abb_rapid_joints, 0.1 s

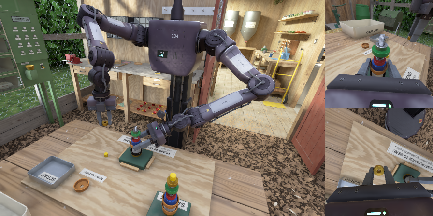R joints 108 21 -127 91 -59 16 -57, 510 -116 142, -1 1 -100, -59 81 1, 29. L joints 40 54 -87 105 15 -7 54, 517 54 99, 67 -66 -35, -70 -72 1, 48. Torso joints 833. Base. Camera 948 387 540, -80 -40 -45, -47 88 5
T_ROB_R: MoveAbsJ [108.0,20.7,-127.4,91.2,-58.7,16.4,-56.7], vmax, fine, tool0;
T_ROB_R: g_MoveTo 28.8;
T_ROB_L: MoveAbsJ [39.7,53.8,-87.3,104.8,14.6,-7.4,54.4], vmax, fine, tool0;
T_ROB_L: g_MoveTo 47.9;
Set_torso [832.9];
Set_base [0.0,0.0,0.0];

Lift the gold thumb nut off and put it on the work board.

T_ROB_R: MoveAbsJ [100.3,20.0,-127.0,87.2,-57.2,11.0,-58.2], vmax, fine, tool0;
T_ROB_R: g_MoveTo 19.8;
T_ROB_L: MoveAbsJ [41.1,56.0,-86.2,108.6,12.6,-9.2,55.5], vmax, fine, tool0;
T_ROB_L: g_MoveTo 41.0;
Set_base [-0.1,-0.1,0.0];
